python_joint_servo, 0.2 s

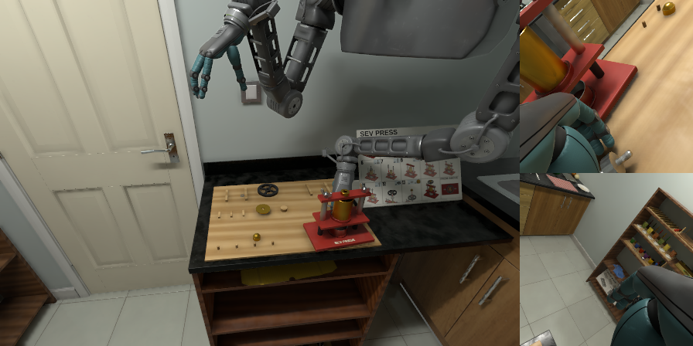R joints 10 11 -9 144 7 -115 16, 412 -206 1342, 0 0 -100, 100 0 0, 96, tips 15 -12 123, 21 106 124, 4 106 125, -13 107 122. L joints -14 -1 -81 72 -39 -88 128, 56 -78 895, -11 -9 -99, -78 -61 14, 40, tips 15 -19 124, 24 -75 125, 6 -74 126, -10 -40 66. Torso joints 684. Base. Camera 687 339 1465, -49 -70 -51, -81 58 -2
right.servo_j([0.169, 0.200, -0.153, 2.510, 0.115, -2.005, 0.277])
right.gripper.move(0.096)
right.move_thumb(0.015, -0.012, 0.123)
right.move_index(0.021, 0.106, 0.124)
right.move_middle(0.004, 0.106, 0.125)
right.move_ring(-0.013, 0.107, 0.122)
left.servo_j([-0.246, -0.022, -1.407, 1.257, -0.680, -1.541, 2.227])
left.gripper.move(0.040)
left.move_thumb(0.015, -0.019, 0.124)
left.move_index(0.024, -0.075, 0.125)
left.move_middle(0.006, -0.074, 0.126)
left.move_ring(-0.010, -0.040, 0.066)
torso.move(0.684)
base.move(0.000, 0.000, 0.000)

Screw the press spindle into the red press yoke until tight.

left.servo_j([-0.244, -0.029, -1.404, 1.236, -0.679, -1.527, 2.235])
left.gripper.move(0.032)
left.move_thumb(0.015, -0.023, 0.124)
left.move_index(0.024, -0.072, 0.125)
left.move_middle(0.006, -0.071, 0.126)
